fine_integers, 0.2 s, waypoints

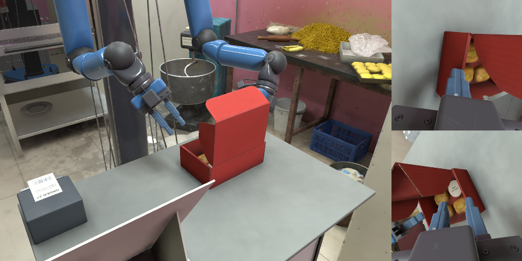R 507 -126 199, 52 38 -76, -24 -79 -56, 29. L 537 136 113, 22 -57 -79, 1 -81 59, 0. Base. Camera 1125 -506 604, -70 51 -50, 59 81 0
50689,-12589,19917,-24946,5291,-6283,2905,53661,13561,11277,25036,1022,2763,0,0,0,0

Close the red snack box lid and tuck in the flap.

51678,-12853,20120,-24380,7411,-3769,4495,53790,13516,10381,25209,1078,2790,42,-3,0,0
